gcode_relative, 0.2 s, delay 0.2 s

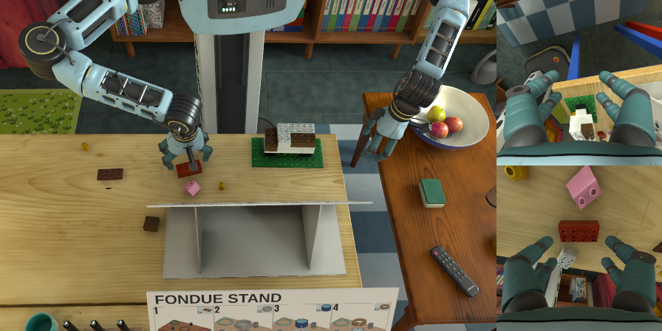R 344 -205 52, -21 -2 -98, 9 -100 0, 73, tips 19 -45 131, 19 44 131, -19 44 131, -19 -44 131. L 427 264 81, -9 -19 -98, 91 -42 0, 55, tips 18 35 131, 19 -36 131, -19 -36 131, -19 35 131. Base. Camera 1024 -238 1001, -54 16 -83, 23 97 4

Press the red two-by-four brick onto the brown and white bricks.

T1 G91 G1 X-0.1 Y0.6 Z-1.1 A0.0 B0.0 C0.0 S72.5
T2 G91 G1 X0.0 Y0.0 Z0.0 A0.0 B0.0 C0.0 S55.6
